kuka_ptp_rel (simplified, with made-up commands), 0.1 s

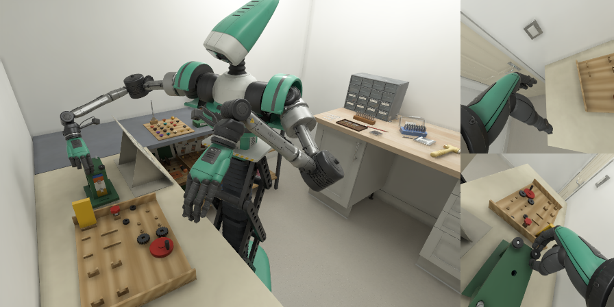R joints 59 79 -72 73 126 -71 -88, 420 -468 1029, -1 -1 -100, 34 94 -1, 24, tips 15 28 124, 24 67 125, 6 67 125, -10 40 66, -22 39 59. L joints 52 45 -27 114 47 -101 36, 495 226 1234, 0 0 -100, -100 0 0, 96, tips 15 12 123, 21 -106 124, 4 -106 125, -13 -107 122, -28 -104 102. Torso joints 418. Base. Camera 874 546 1631, -73 -48 -48, -55 83 2

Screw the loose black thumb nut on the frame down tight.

R: GRIP(17.1)
R: SET_thumb({thumb_x 0.0, thumb_y 0.9, thumb_z 0.0})
R: SET_index({index_x 0.0, index_y -2.9, index_z 0.0})
R: SET_middle({middle_x 0.0, middle_y -2.5, middle_z 0.1})
L: PTP_REL {A1 0.00, A2 0.00, A3 0.00, A4 0.06, A5 0.00, A6 -0.03, A7 0.03}
